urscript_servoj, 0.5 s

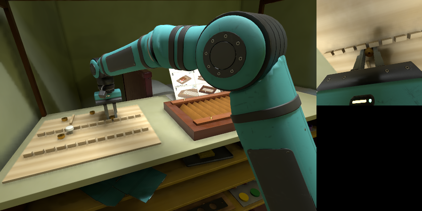R joints -41 21 80 0 78 25, 668 527 28, 0 0 -100, -27 96 0, 24. Base. Camera -43 322 346, 93 -2 -37, -4 -100 -7
servoj([-0.7146, 0.3632, 1.4048, 0.0018, 1.3699, 0.4404])
rq_move(199)
set_base([0.000, 0.000, 0.0000])

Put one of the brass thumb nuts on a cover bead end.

servoj([-0.7034, 0.3091, 1.3703, 0.0012, 1.4603, 0.2534])
rq_move(254)
set_base([0.000, 0.000, 0.0003])
